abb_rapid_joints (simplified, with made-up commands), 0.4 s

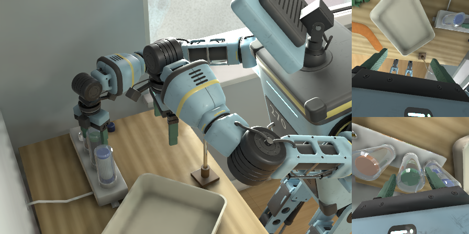R joints 96 33 -75 59 78 -93 168, 619 -304 172, 0 0 -100, -60 80 0, 72. L joints 124 7 -75 75 -77 110 -107, 468 0 426, 0 0 -100, 0 -100 0, 110. Torso joints 476. Base. Camera 729 874 1201, -24 -73 -63, -95 32 -1
T_ROB_R: MoveAbsJ [96.5,32.8,-75.3,59.5,77.6,-93.0,168.4], v10, fine, tool0;
T_ROB_R: g_MoveTo 72.0;
T_ROB_L: MoveAbsJ [123.9,6.9,-74.8,74.8,-77.5,110.4,-107.4], v10, fine, tool0;
T_ROB_L: g_MoveTo 110.0;
Set_torso [475.8];
Set_base [0.0,0.0,0.0];

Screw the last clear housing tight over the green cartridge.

T_ROB_R: MoveAbsJ [96.6,33.2,-76.1,59.9,78.3,-92.5,139.7], v10, fine, tool0;
T_ROB_L: MoveAbsJ [123.7,6.9,-74.8,74.8,-77.5,110.3,-107.5], v10, fine, tool0;
